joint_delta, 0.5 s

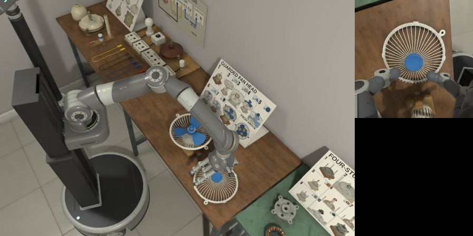R joints -1 72 -71 71 38 94 84, 633 -365 122, 0 0 -100, -100 -7 0, 52, tips 0 -40 167, 30 125 157, 0 35 163, -30 124 157. Torso joints 767. Base. Camera 291 -921 1388, 15 58 -80, 97 -25 0

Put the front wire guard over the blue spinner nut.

R503533520505542457510499t500501494i500500499m500501500r500502499 B500500500
